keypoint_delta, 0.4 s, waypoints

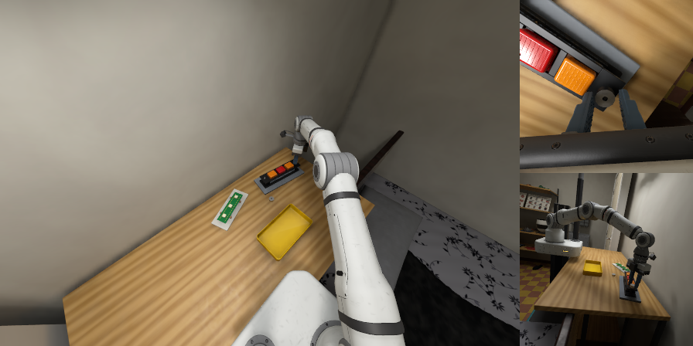R 194 670 659, 0 100 0, 30 0 95, 32. Base. Head 45 50. Camera 1633, 0 77 64, 100 0 0

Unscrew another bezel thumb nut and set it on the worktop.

R501500500492501516506501483 B500500500
